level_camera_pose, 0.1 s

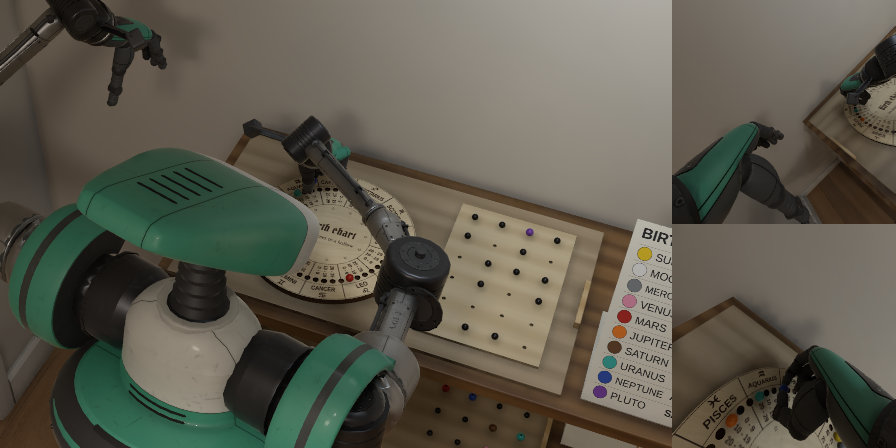R 32 1373 1423, -1 100 0, 34 1 94, 2, tips 18 34 106, 18 57 108, 7 45 66, -10 41 59, -22 40 54. L -262 1128 1394, -1 100 0, -53 0 -85, 96, tips 15 12 123, 21 -106 124, 4 -106 125, -13 -107 122, -28 -104 102. Base. Camera 1414, 4 72 69, 100 -5 0
R508843606499600500534501594002t500500500i500500500m500500500r500500500l500500500 L434782598499600500447500415096t500500500i500500500m500500500r500500500l500500500 B500500500

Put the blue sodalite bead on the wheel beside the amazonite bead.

R508843606499600500534501594000t500502499i500496498 L435782598
